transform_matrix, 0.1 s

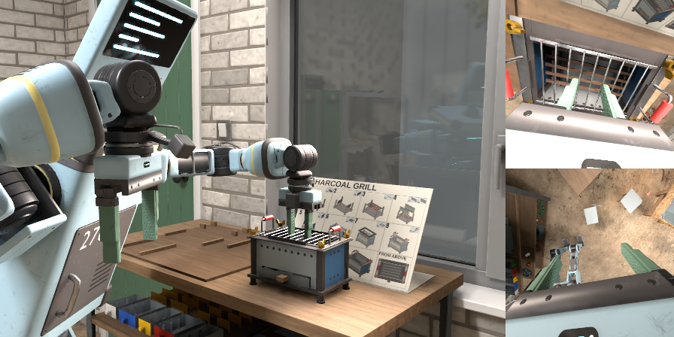R 330 -341 305, 1 0 -100, 0 -100 0, 110. L 475 389 151, 0 0 -100, 89 -47 0, 43. Base. Camera 631 -975 482, -20 97 -11, 98 21 0
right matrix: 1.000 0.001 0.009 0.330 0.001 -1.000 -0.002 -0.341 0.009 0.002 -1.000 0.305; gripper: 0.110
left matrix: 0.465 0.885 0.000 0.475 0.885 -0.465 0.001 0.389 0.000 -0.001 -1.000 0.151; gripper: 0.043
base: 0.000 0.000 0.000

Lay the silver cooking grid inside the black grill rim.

right matrix: 1.000 0.001 0.008 0.330 0.001 -1.000 -0.002 -0.340 0.008 0.002 -1.000 0.305
left matrix: 0.465 0.885 -0.003 0.475 0.885 -0.465 0.009 0.389 0.007 -0.007 -1.000 0.150; gripper: 0.053
